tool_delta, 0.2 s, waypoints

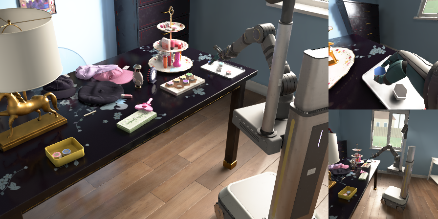R 289 939 2127, -65 72 25, 38 1 93, 16, tips 13 19 104, 13 58 105, 6 37 58. Base. Camera 988, 0 52 86, 100 0 0

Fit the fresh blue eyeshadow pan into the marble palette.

R523449495508500492485t501517496i502484495m500500499 B500500500
